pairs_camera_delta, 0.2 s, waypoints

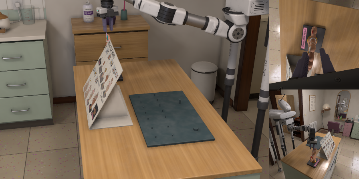R -145 -334 1994, 1 90 43, 84 -24 49, 27. Base. Camera 825, 0 -90 -43

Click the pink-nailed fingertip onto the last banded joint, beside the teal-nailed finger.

position x=+24 y=-29 z=+19 grip=+40 | base forward=+0 left=+0 turn_left=+0.0
